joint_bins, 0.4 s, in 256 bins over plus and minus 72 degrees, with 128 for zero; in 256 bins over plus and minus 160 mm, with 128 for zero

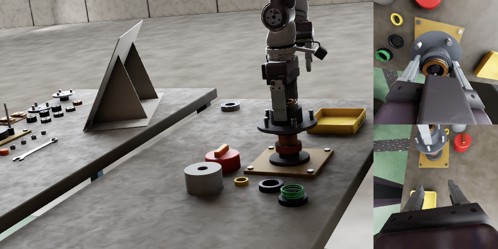R joints 5 29 29 107 66 44 21, 387 -77 187, -3 64 -77, 100 4 0, 60. L joints -6 22 39 105 0 13 -3, 376 157 132, 0 0 -100, -15 -99 0, 74. Torso joints 777. Base. Camera 115 1550 520, 33 -90 -27, -94 -31 -12

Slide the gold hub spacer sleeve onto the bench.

128 128 128 128 128 128 128 163 130 111 118 136 128 148 125 170 128 128 128 128
